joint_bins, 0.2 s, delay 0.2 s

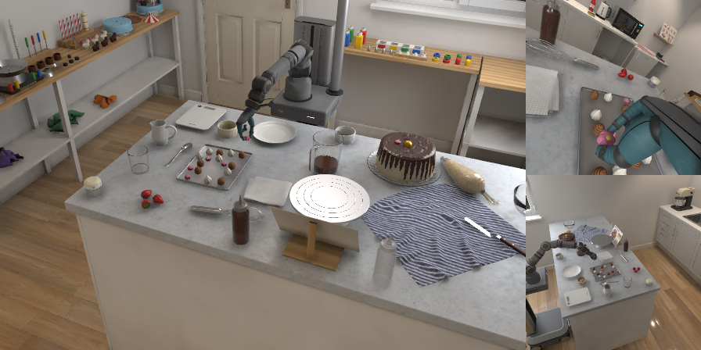R joints -26 48 -43 65 29 38 25, 685 3 123, 13 19 -97, 84 -55 0, 10, tips 13 23 104, 13 55 105, 6 37 55. Torso joints 576. Base. Camera 2299 744 1162, -76 -31 -57, -39 92 1

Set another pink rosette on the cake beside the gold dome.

118 104 137 144 120 131 100 0 128 128 128 128 128 128 128 128 128 128 128 128 128
